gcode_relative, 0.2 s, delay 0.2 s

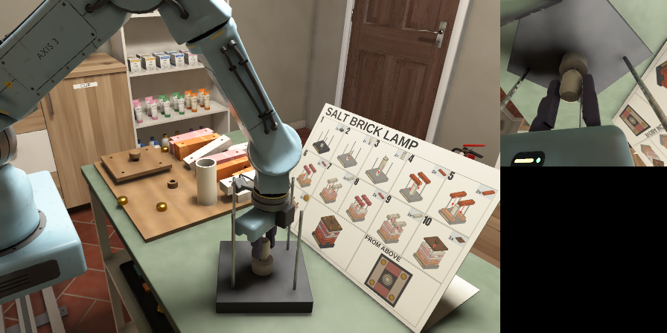R 479 -266 84, 0 0 -100, 95 30 0, 30. Base. Camera 119 -720 544, 51 73 -46, 83 -56 2

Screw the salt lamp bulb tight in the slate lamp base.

G91 G1 X-0.5 Y-3.4 Z0.0 A0.0 B0.0 C-11.2 S22.1
